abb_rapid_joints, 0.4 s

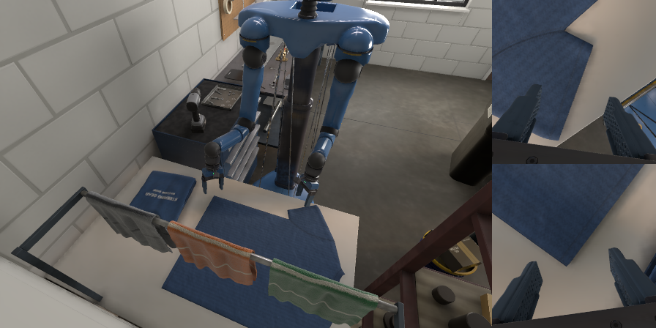R joints 10 8 100 6 -90 122, 548 -271 901, 32 6 -94, 73 -65 21, 78. L joints -5 -10 118 2 -88 135, 442 175 890, 34 -6 -94, -73 -65 -22, 73. Torso joints 736. Base. Camera 1180 174 1902, -63 -26 -74, -36 93 -2
T_ROB_R: MoveAbsJ [9.8,8.3,100.2,6.3,-90.4,121.6], vmax, fine, tool0;
T_ROB_R: g_MoveTo 78.0;
T_ROB_L: MoveAbsJ [-5.3,-9.8,117.9,1.9,-88.2,135.4], vmax, fine, tool0;
T_ROB_L: g_MoveTo 72.9;
Set_torso [736.0];
Set_base [0.0,0.0,0.0];

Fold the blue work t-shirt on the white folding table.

T_ROB_R: MoveAbsJ [7.6,7.0,98.4,6.7,-83.7,138.0], vmax, fine, tool0;
T_ROB_R: g_MoveTo 74.0;
T_ROB_L: MoveAbsJ [-0.3,-11.5,116.6,3.9,-82.2,145.7], vmax, fine, tool0;
T_ROB_L: g_MoveTo 73.0;
Set_base [0.1,0.1,0.0];
